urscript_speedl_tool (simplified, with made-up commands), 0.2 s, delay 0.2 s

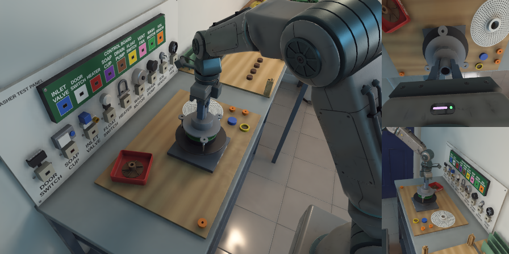R 57 512 606, 0 100 0, 44 0 90, 25. Base. Camera 1527, 3 69 72, 100 -4 0

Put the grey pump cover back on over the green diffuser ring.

speedl(in_tool([0.002, 0.000, 0.023, 0.00, 0.00, 0.00]), a=5)
rq_move(254)
set_base([0.000, 0.000, 0.00])
